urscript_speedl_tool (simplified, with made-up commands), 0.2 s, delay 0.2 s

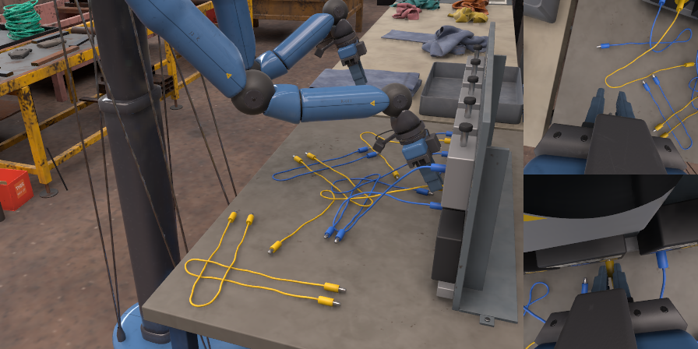R 384 606 1101, 45 87 -18, -36 0 -93, 13. L 285 509 1583, 37 92 -11, -29 0 -96, 24. Base. Camera 681, -2 46 89, 100 4 0

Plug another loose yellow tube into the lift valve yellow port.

right: speedl(in_tool([0.010, 0.000, 0.005, -0.02, -0.02, 0.00]), a=5)
right: rq_move(254)
left: speedl(in_tool([0.000, 0.000, 0.000, 0.00, 0.00, 0.00]), a=5)
left: rq_move(189)
set_base([-0.002, 0.000, 0.00])
